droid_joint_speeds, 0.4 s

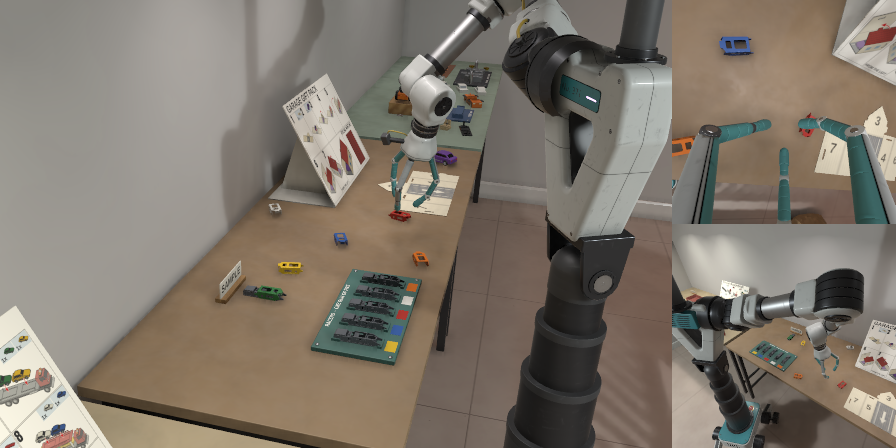R joints 44 125 -88 128 -118 43 -28, 144 -581 85, 9 -29 -95, -64 -75 17, 48, tips 0 -29 200, 27 16 199, -27 16 200. Torso joints 387. Base. Camera 641 972 746, -19 -89 -41, -98 19 3

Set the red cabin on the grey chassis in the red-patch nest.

[-0.01, -0.01, -0.18, -0.30, 0.08, -0.23, -0.19, 0.72, 0.000, 0.000, 0.000, 0.000, 0.000, 0.000, 0.000, 0.000, 0.000, -0.001, 0.000, 0.000, 0.000]
